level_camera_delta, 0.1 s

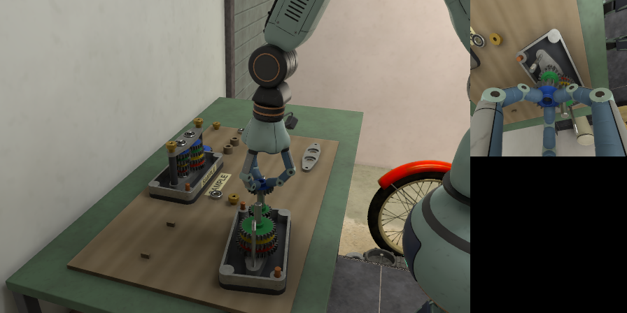R 50 436 731, -7 100 -1, 34 1 -94, 19, tips 0 -19 132, 15 8 132, -15 10 132. Base. Camera 1353, 0 45 89, 100 1 0

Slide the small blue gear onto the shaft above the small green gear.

R500503500500500500485t500520485i475488477m524484477 B500500500
